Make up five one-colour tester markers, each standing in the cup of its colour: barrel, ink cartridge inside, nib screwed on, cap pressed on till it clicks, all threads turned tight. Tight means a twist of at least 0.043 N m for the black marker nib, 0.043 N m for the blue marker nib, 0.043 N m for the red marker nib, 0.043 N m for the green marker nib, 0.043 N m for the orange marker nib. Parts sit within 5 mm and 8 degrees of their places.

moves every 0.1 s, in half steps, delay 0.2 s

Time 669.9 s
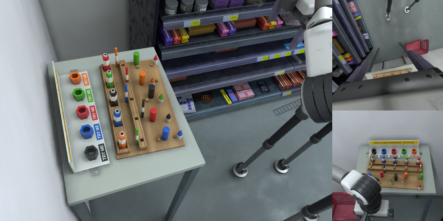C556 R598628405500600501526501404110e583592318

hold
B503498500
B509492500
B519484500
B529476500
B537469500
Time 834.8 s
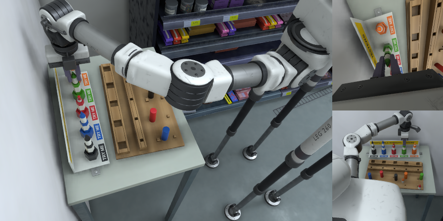C556 R444673387500600500600500509016e522617340

R500500500500606500500
R500500500500606500500
R500500500501606498500
R500500500501606498500
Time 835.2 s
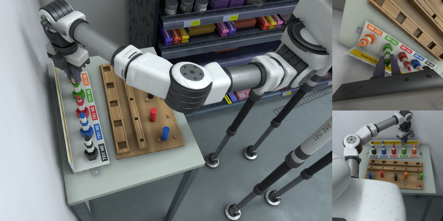C556 R444673387500600500578500437016e521618339

R500500500500606500500
R500502500500606500500
R501502498500606500500
R501500498500598500510
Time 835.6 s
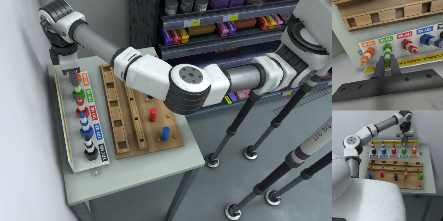C556 R444673387500600500512500401016e521620339

R500500500500560500506
R500500500498512499500
R500500500498456499500
R500500500500416500500
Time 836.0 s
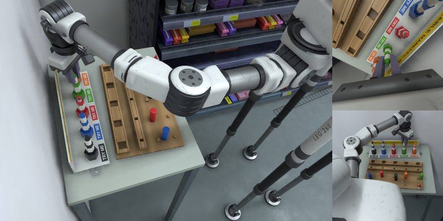C556 R444673387500600501458500409026e521620339

R500500500499398502500
R500500500499394502500
R500500500500394500500
R500500500500394500500
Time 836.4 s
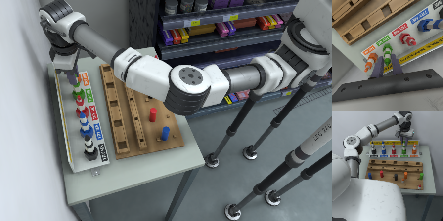C556 R445673387500600500516500401022e521619339

R500500500500394500500
R499500502500394500500
R500500500500394500500
R500500500499396502500
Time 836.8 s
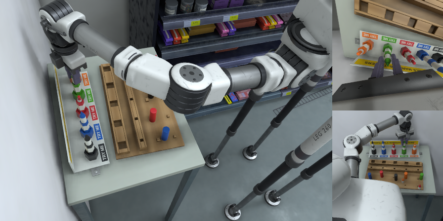C556 R445673387500600500580500440022e521618339

R500500500499396502500
R500500500500394500500
R500500500500394500500
R500500500500394500500
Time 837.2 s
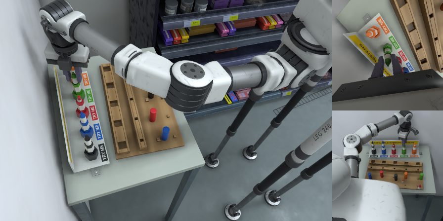C556 R444673387500600500599500513022e522616340

R500500500500394500500
R500500500499400502500
R500500500499436502500
R500500500500476500500
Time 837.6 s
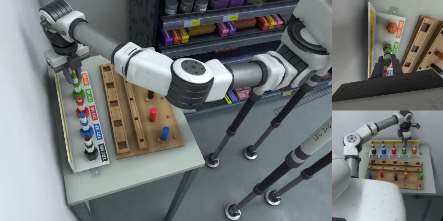C556 R444673387500600500562500578022e522614340

hold
R500500500
R500500500500502500486
R500500500500504500500
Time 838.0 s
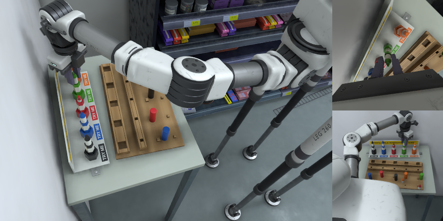C556 R444673387500600500546500589022e522614340

R500500500500512500500
R500500500500546500500
R500500500500584500500
R500500500500602500500
